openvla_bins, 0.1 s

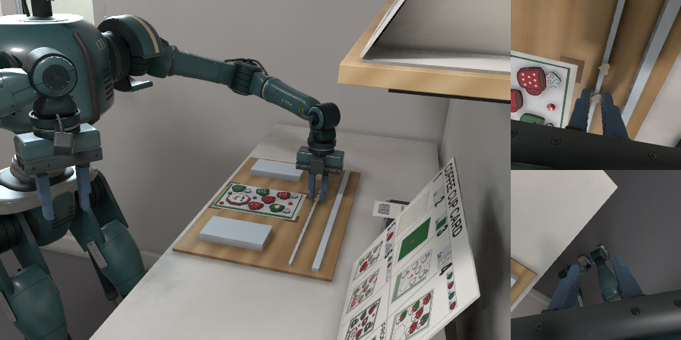R -292 56 780, -4 92 40, -78 22 -59, 45. L 157 65 1279, -3 92 39, 96 14 -25, 17. Base. Camera 588, 3 -92 -39

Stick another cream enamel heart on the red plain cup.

128 128 128 128 128 128 104 128 128 128 128 128 128 35 128 128 128
